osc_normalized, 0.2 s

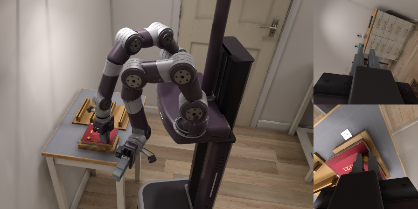R 400 15 65, 0 -1 -100, 59 81 0, 14. L 353 349 209, 48 88 -7, 8 -12 -99, 14. Base. Camera 355 991 1018, -15 -78 -61, -99 15 5

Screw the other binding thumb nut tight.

[-0.001, -0.001, 0.006, 0.001, -0.014, -0.655, 0.99, 0.000, 0.000, 0.000, 0.000, 0.000, 0.000, 0.69, 0.000, 0.000, 0.000]
